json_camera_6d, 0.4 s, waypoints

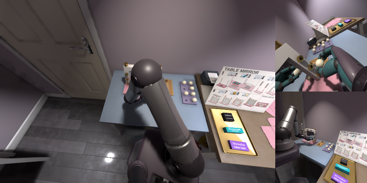R 139 -34 765, 42 -52 74, 89 38 -24, 25, tips 15 26 124, 24 66 125, 5 67 125, -10 43 56, -22 42 51. Base. Camera 745, 0 -53 -85
{"arm": {"position": [0.139, -0.034, 0.765], "rotation": [0.154, -0.765, -0.625, 0.892, 0.380, -0.245], "gripper": 0.025, "thumb": [0.015, 0.026, 0.124], "index": [0.024, 0.066, 0.125], "middle": [0.005, 0.067, 0.125], "ring": [-0.010, 0.043, 0.056], "little": [-0.022, 0.042, 0.051]}, "base": [0.000, 0.000, 0.000]}

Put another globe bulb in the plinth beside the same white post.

{"arm": {"position": [0.139, -0.042, 0.769], "rotation": [0.155, -0.753, -0.639, 0.893, 0.384, -0.235], "gripper": 0.010, "thumb": [0.017, 0.049, 0.116], "index": [0.022, 0.052, 0.121], "middle": [0.006, 0.055, 0.121], "ring": [-0.010, 0.044, 0.055], "little": [-0.021, 0.041, 0.051]}, "base": [0.000, 0.000, 0.000]}
